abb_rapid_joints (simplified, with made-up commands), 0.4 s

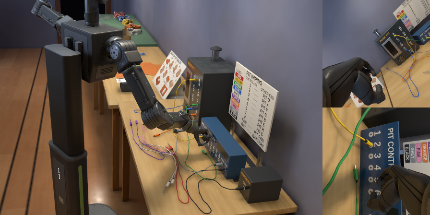R joints -4 44 -27 91 -20 -52 38, 440 -429 72, 6 -62 -78, 100 5 4, 12, tips 15 22 90, 14 58 91, 6 36 62, -8 34 55, -18 33 50. L joints 24 106 -53 135 21 -7 64, 401 299 353, 29 -17 -94, -82 47 -34, 13, tips 14 -22 90, 14 -58 92, 5 -37 62, -8 -34 55, -18 -33 50. Torso joints 932. Base. Camera -832 -1374 994, 64 65 -42, 73 -68 5
T_ROB_R: MoveAbsJ [-3.8,44.2,-27.3,91.2,-20.3,-51.7,38.2], v10, fine, tool0;
T_ROB_R: g_MoveTo 12.4;
T_ROB_R: Set_thumb [14.7,21.9,90.5];
T_ROB_R: Set_index [14.4,57.7,91.5];
T_ROB_R: Set_middle [5.6,36.2,61.9];
T_ROB_R: Set_ring [-8.2,33.6,55.3];
T_ROB_R: Set_little [-17.6,33.3,49.6];
T_ROB_L: MoveAbsJ [24.5,106.5,-53.4,135.1,20.8,-6.5,63.5], v10, fine, tool0;
T_ROB_L: g_MoveTo 13.1;
T_ROB_L: Set_thumb [14.3,-21.5,90.5];
T_ROB_L: Set_index [14.3,-57.6,91.6];
T_ROB_L: Set_middle [5.4,-36.7,62.2];
T_ROB_L: Set_ring [-8.0,-34.0,55.1];
T_ROB_L: Set_little [-17.8,-32.9,50.3];
Set_torso [932.0];
Set_base [0.0,0.0,0.0];

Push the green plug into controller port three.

T_ROB_R: MoveAbsJ [-1.4,40.7,-30.9,86.0,-29.7,-53.3,36.1], v60, fine, tool0;
T_ROB_R: g_MoveTo 12.6;
T_ROB_R: Set_thumb [14.7,21.7,90.5];
T_ROB_R: Set_index [14.4,57.7,91.4];
T_ROB_R: Set_middle [5.6,36.4,61.6];
T_ROB_R: Set_ring [-8.3,33.8,55.8];
T_ROB_R: Set_little [-17.3,33.4,49.5];
T_ROB_L: MoveAbsJ [24.7,106.5,-53.6,135.1,20.7,-6.5,63.6], v10, fine, tool0;
T_ROB_L: g_MoveTo 13.4;
T_ROB_L: Set_thumb [14.4,-21.4,90.5];
T_ROB_L: Set_index [14.3,-57.9,91.6];
T_ROB_L: Set_middle [5.4,-36.4,62.0];
T_ROB_L: Set_ring [-8.0,-33.9,54.8];
T_ROB_L: Set_little [-17.7,-33.0,50.3];
Set_base [0.1,-0.1,0.0];
